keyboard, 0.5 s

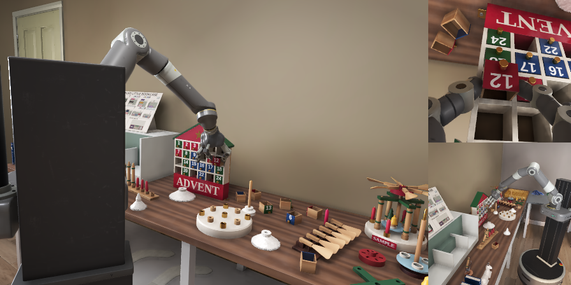R 32 293 1317, 22 82 53, -92 0 38, 37, tips 0 -32 176, 30 95 176, 0 28 178, -30 95 176. Base. Camera 517, 1 16 99, 100 -5 0

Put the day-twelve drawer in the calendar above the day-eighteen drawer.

> d1 w1 x13 thumb 0 -27 12 middle 0 39 21
